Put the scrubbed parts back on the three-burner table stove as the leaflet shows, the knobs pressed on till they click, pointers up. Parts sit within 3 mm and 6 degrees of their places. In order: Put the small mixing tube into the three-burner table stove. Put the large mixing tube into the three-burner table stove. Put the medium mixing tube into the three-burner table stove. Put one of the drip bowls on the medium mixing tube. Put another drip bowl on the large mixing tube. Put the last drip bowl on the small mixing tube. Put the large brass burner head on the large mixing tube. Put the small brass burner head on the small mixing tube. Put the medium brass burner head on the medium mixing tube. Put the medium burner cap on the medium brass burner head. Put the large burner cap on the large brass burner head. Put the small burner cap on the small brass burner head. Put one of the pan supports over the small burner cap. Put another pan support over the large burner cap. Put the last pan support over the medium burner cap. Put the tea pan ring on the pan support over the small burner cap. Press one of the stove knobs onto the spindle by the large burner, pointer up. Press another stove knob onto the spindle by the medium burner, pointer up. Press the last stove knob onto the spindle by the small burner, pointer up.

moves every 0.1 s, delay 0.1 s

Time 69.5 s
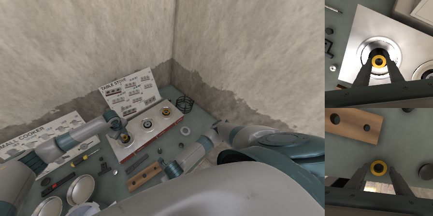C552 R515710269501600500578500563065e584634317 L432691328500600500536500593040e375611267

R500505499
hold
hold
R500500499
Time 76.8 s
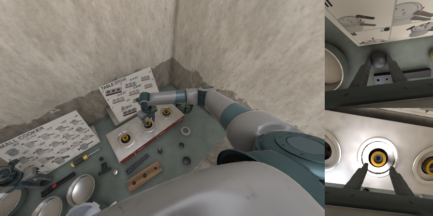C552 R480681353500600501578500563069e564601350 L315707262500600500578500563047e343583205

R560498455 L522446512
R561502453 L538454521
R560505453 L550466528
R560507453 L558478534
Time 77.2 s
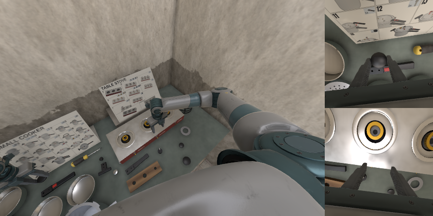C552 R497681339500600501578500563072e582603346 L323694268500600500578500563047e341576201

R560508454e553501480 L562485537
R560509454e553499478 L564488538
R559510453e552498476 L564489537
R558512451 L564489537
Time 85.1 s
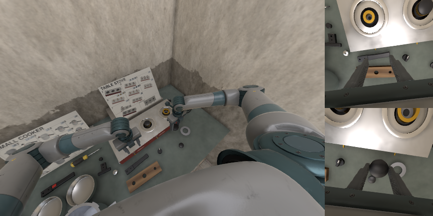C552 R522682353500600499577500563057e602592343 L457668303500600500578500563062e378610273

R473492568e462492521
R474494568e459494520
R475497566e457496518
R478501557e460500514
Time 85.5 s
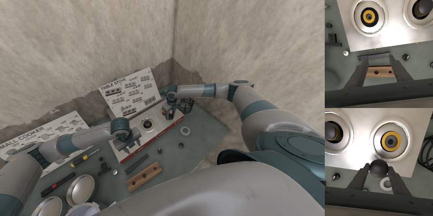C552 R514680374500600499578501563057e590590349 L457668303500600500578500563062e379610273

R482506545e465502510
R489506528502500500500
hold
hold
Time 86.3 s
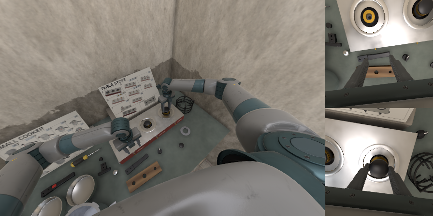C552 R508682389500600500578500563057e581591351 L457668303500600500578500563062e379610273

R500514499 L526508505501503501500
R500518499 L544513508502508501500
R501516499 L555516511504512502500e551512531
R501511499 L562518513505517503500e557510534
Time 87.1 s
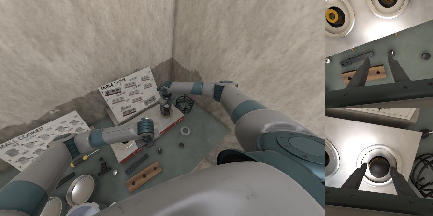C552 R508688389500600500578500563072e580594350 L486678310496600507591500542054e408615289

R499498499 L567519515507521502500
R499494499 L567519515508522501500e560500517
R500488499 L568519515508522500500e559498514
R505478501500501500500 L568519515508522500500e558497511
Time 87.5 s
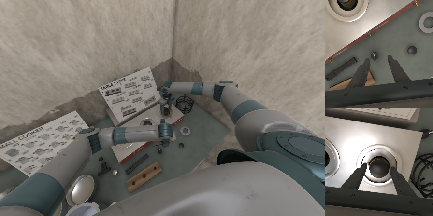C552 R508688389499600500578500563072e580593350 L506684315496599515598501520054e427616295

R512471504500503500500 L567520515508521500500e558498507
R527471511500511499500 L565525514507519499500e556500503
R542476518500520499460 L559530513506517499500
R553484523500528500460 L545533509505512499500
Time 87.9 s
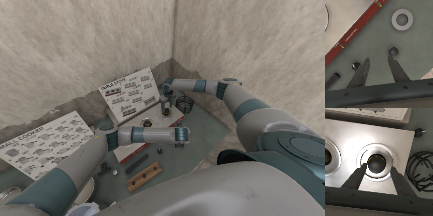C552 R512680391500600500581500558072e586589351 L527692320500597523600501498054e446616297

R559490525500532500463 L529533506
R561494526500534500500e530492491 L515524502
R560495527500534500500e526492492 L506513501501502499500
R560497527500534500500e522493493 L501505499
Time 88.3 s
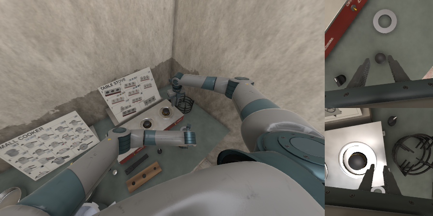C552 R530677399500600500596500528026e595586348 L536701323502597526600501490054e453619294

R558498526500531500500
R551502522500523500500
R541505516500514499500
R525505509
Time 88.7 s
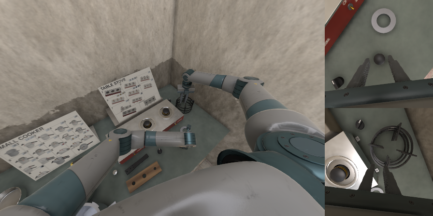C552 R547677408499600499600501497026e601585345 L537702323503597526599500489054e453619294

R513503504
hold
hold
hold
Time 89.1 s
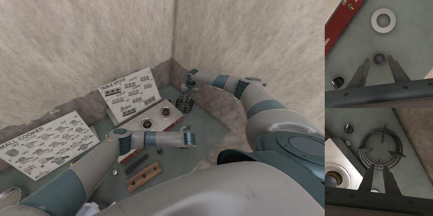C552 R552679410500600499600500494026e602586345 L537702323503597526599500489054e452619294

hold
Le501507494
L500499499e500516486
Le501523480
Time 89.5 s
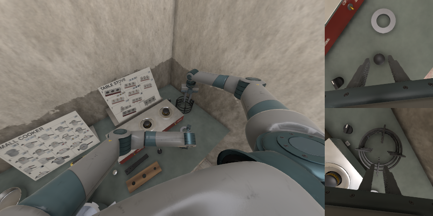C552 R552679410500600500600500494026e602586345 L537702323503597526599500489054e452621292

Le502524477
hold
R499498499
hold
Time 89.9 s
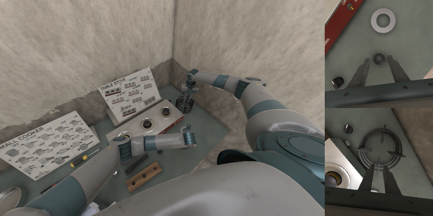C552 R552679410500600500600500494026e602586345 L537702323503597525599500489054e453626287

hold
hold
hold
L500501498500512500500
L500505498500522500500
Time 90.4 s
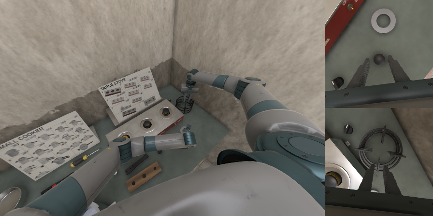C552 R552679410500600500600500494026e601586345 L537702323503597526599500487054e452627287

L500510499500526500500
L499514499500523499500
L499518499500515499500
L499519499
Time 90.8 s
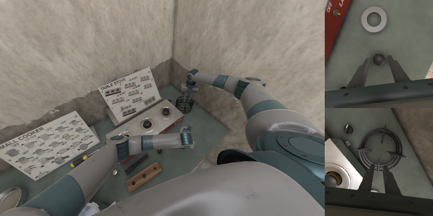C552 R552679410500600500600500494026e602586345 L537706323510597524593500463054e449625288

L499516498
L499511498
hold
L499501500500500500460
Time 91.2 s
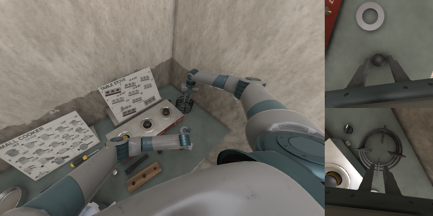C552 R552679410500600500600500494026e601586345 L537711323511597524592500460054e449627287

L499500500500500500460
L500499499500500500461
L500499499
L500497499
L499484499
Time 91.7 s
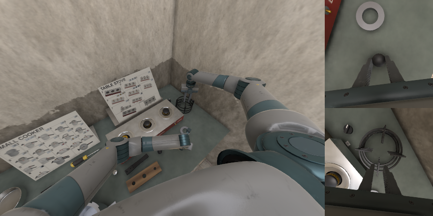C552 R552679410500600500600500494026e602586345 L537711323511597523592500460038e449627287

L497468499e493488512
L487452500500498500500e482483517
L475445500500496500500e472482518
L457450501500493500500e458485514
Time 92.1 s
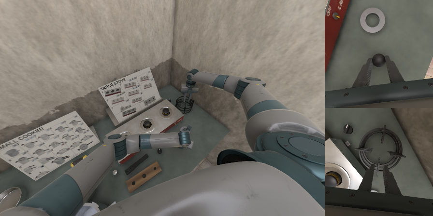C552 R552679410500600500600500494026e601586345 L535702323510597524592500461038e447624289

L443460501500491500500e448488508
L432471502500489500500e441491501
L427477502500489501500e438491496
L425481503500488501500e437491492
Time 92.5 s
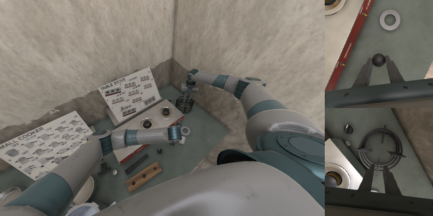C552 R552679410500600500600500494026e602585345 L516688324508596525596499472038e426620292

L425482503500488501500e437490490
L425484503500488500500e437489487
L424486502500488500500e438488483
L423488502500488500500e438487479
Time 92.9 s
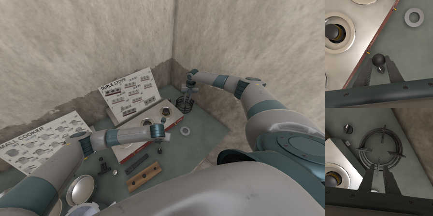C552 R552679410500600500600500494026e602585345 L492683325505596526599499484038e407617287

L423490502500489501500e440486476
L423492502500489501500e442485474
L424493502500488501500e444484472
L424494502500488500500e446482470
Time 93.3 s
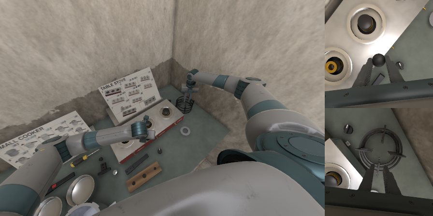C552 R553679410500600500600500494026e602585345 L469681326501597526600500496038e388612279

L424494502500488500500
L423495503500490500500
L425497502500492500500
L435502502500494500500
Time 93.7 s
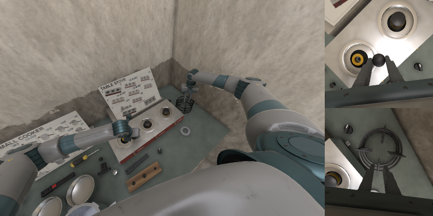C552 R553679410500600500600500494026e602585345 L445680327498597526600500508038e372607268

L449506500
L467507500
hold
hold
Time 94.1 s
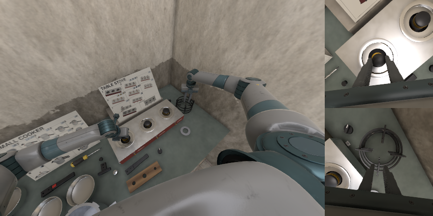C552 R553679410500600500600500494026e603586345 L433682327498597526599499511038e366604261

hold
hold
hold
R499509498 L500506499e502500503
R499518498 L501514499
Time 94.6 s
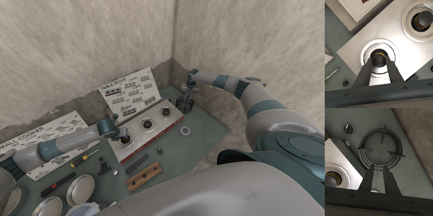C552 R553679410500600500600500494026e602586345 L432682327498597526599500511038e365604261

R500525498 L501518499
R500524499 L500517499
R500518498501501500500 L500511499
R499510498 L499505499500500500515
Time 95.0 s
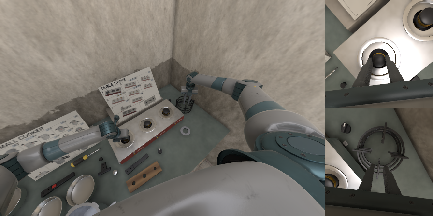C552 R553686410500600499600500494026e600590345 L432687327498597526599500511038e366606261

R500504498
hold
L500500499
hold
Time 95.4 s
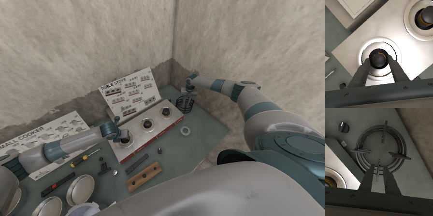C552 R553688410500600500600500493026e600590345 L432688327497597525599500511053e367606261

R499499499500500500474
hold
hold
R500498499
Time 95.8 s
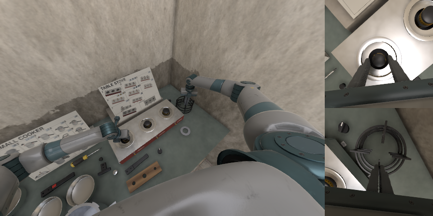C552 R553688410500600500600500493005e600590345 L432688327497597525599500511053e367606261

L500496498
L500491498
L497482495
R500497499 L492471489
R499490498 L484467477498500500500
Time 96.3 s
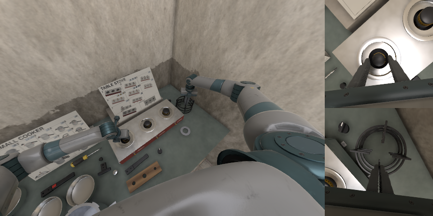C552 R553688410500600500600500493005e600590344 L432685327497597525599500511053e365604260

R497477496 L475469463496500500500e472475478
R488467490 L467476451493500499500
R475464480 L463483443491500499500
R460467469e501489504 L461487440490500499500
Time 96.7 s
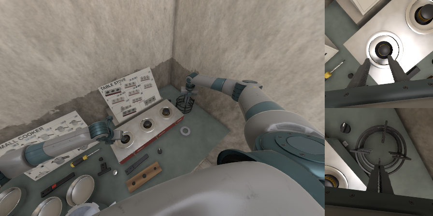C552 R551683408500600500600500493005e602587344 L425676315498598521599500511053e356597251

R450473462e496493505 L460489439490500499500
R445479458e490497506 L460490439490500499500
R443484457e485502507 L460490439490500499500
R442489455e480506507 L460490439490500499500
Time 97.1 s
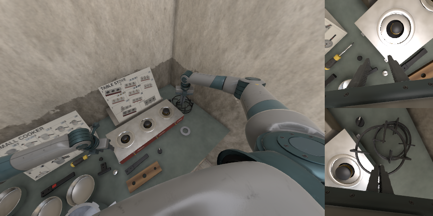C552 R539675399500600501600500493005e602585346 L414673300499599513599500511053e349591240

R441493454e475509508 L461489439490500499500
R442495454500501501500 L464490444492500499500
R441497454 L469491452
R442498455 L478494465497500500500
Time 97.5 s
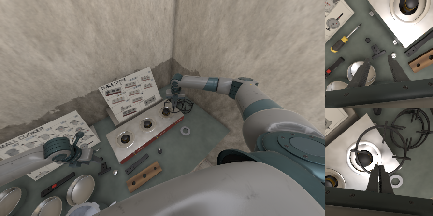C552 R519673384500600500600500492005e593589348 L401670279500600502599500511053e341580219

R441499455 L487496479
R441499455e456514508
R441499455e453513507
R442498456e451513506
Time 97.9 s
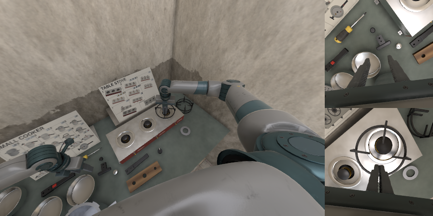C552 R500673370500600500600500492005e581593351 L397669273500600500599500511053e341577213

R442498455500501500500e448514504 L501499499
R442498455e446515501
R442498455e444515499
R442498455e442514497
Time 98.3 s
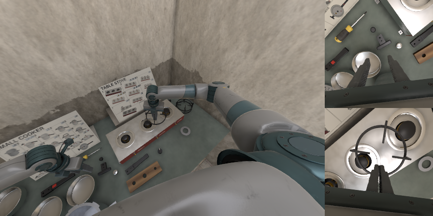C552 R485673358500600500600500491005e569597351 L397669273500600500599500511053e341577213

R442498454e441513495
R442498455e440512492
R442498455501501501500e439511489
R442498455e438510486
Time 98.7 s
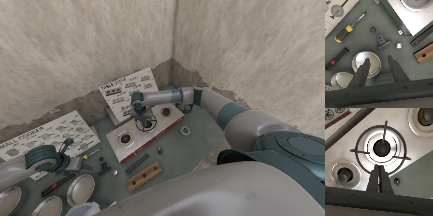C552 R464673342501600500600499491005e546602349 L397669273500600500599500511053e341577213

R443499455e438509483
R443500455e437508480
R443501455500500501500e437507477
R448504459e443506476
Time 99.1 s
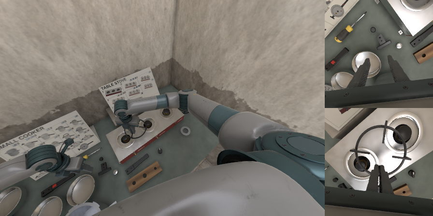C552 R446673328500600500599500490005e527605343 L397669273500600500599500511053e341577214

R457507466
R470508476
hold
R494502493
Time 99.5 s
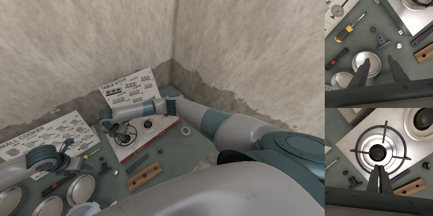C552 R434675319500600500599500490005e517606338 L397669273500600500599500511053e341577214

hold
hold
hold
hold
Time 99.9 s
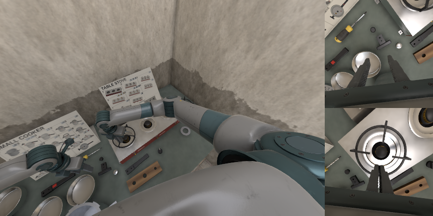C552 R432676317499600500599501490005e515607337 L397669273500600500599500511053e341577214

hold
hold
R503498500 L503499500
hold
hold
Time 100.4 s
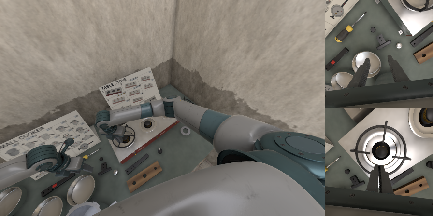C552 R432676317499600500599501490005e516607337 L397669273500600500599500511053e341577214

hold
hold
R501507500
R502515500501500499500
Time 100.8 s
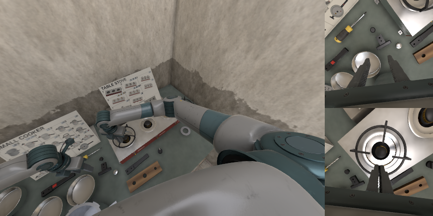C552 R432677317499600500599501490005e516607337 L397669273500600500599500511053e341578214

R502520500
R502519501
R501516501
R501513500
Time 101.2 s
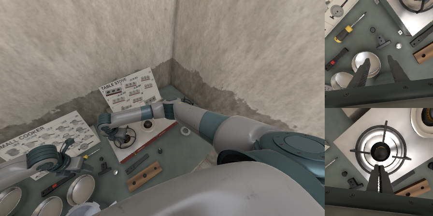C552 R432683318501600500599499490005e515610335 L397669273500600500599500511053e341578214

R502508499
R502504499500500500520
hold
hold
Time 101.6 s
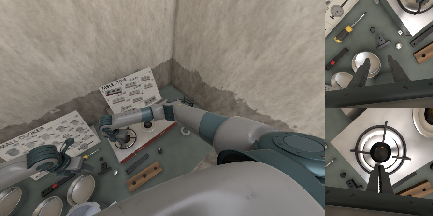C552 R432685318500600500599500490005e515611334 L397669273500600500599500511053e341578214

hold
hold
hold
hold
R501493499
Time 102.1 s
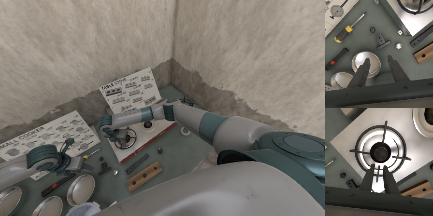C552 R432686318501600500599499490025e515611334 L397669273500600500599500511053e341578214

R502486500
R508474505e505488512
R517466512e514484519
R532469523e530484525
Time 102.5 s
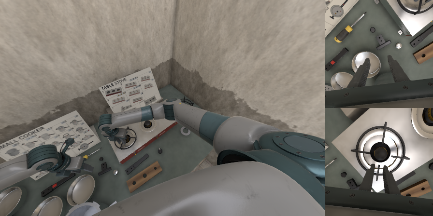C552 R433681319501600500599499490025e517608337 L397669273500600500599500511053e341578214

R546477533e545487526
R557488540e556490525
R561494543e561490523
R562497544
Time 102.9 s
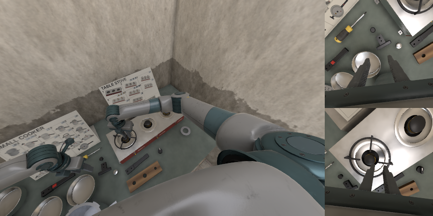C552 R446674329500600500599500490025e533605345 L397669273500600500599500511053e341577214

R562499544500499500500
R563500545
R563501545
R563502545e560487507
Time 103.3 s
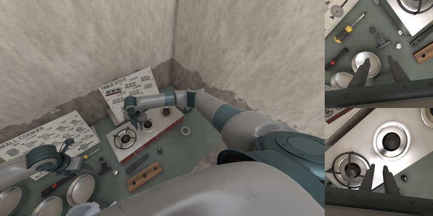C552 R465674343500600500600500491025e553602350 L397669273500600500599500511053e341577214

R563503545e558485505
R564503545
R563503545500499500500
R563502545
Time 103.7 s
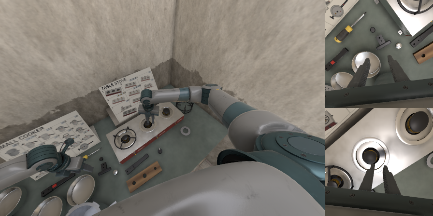C552 R482675355500600500600500491025e566599351 L397669273500600500599500511053e341577214

R563502545
R563502545
R563502545e541484495
R563503545
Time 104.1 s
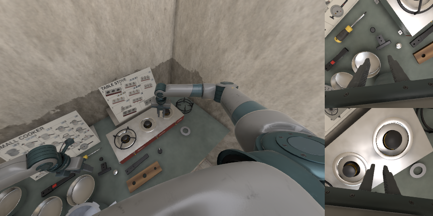C552 R500676370500600500600500492025e582595350 L397669273500600500599500511053e341577214

R563504545500499499500
R563505545
R563506546
R562509545
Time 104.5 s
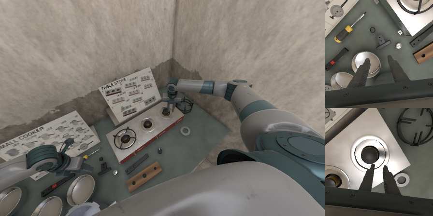C552 R522678386500600499600500492025e596590347 L397669273500600500599500511053e341577214

R562511545e516494495
R562513544501499500500e512495496
R560515542e507498498
R552516536e501502499
